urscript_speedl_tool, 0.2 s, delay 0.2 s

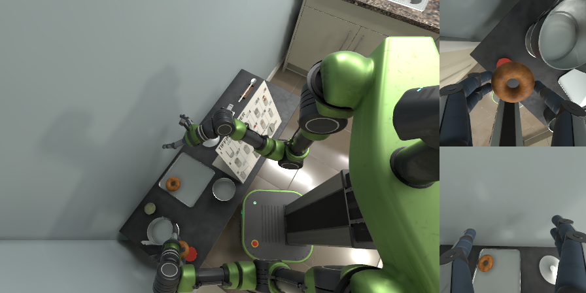R -219 837 410, -75 53 39, 47 0 89, 126, tips 0 -73 145, 12 72 147, -12 72 147. L -205 1000 -37, 0 100 1, -19 0 98, 66, tips 0 42 145, 12 -41 146, -12 -41 146. Base. Camera 1937, -4 92 38, 100 4 0

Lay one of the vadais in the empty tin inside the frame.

speedl(in_tool([0.000, 0.000, 0.000, 0.00, 0.00, 0.00]), a=5) # right
rq_move(0) # right
set_thumb([0.000, 0.000, 0.000]) # right
set_index([0.000, 0.000, 0.000]) # right
set_middle([0.000, 0.000, 0.000]) # right
speedl(in_tool([0.046, 0.060, -0.001, 0.00, 0.00, 0.00]), a=5) # left
rq_move(152) # left
set_thumb([0.000, 0.000, 0.000]) # left
set_index([0.000, 0.000, 0.000]) # left
set_middle([0.000, 0.000, 0.000]) # left
set_base([0.000, 0.000, 0.00])
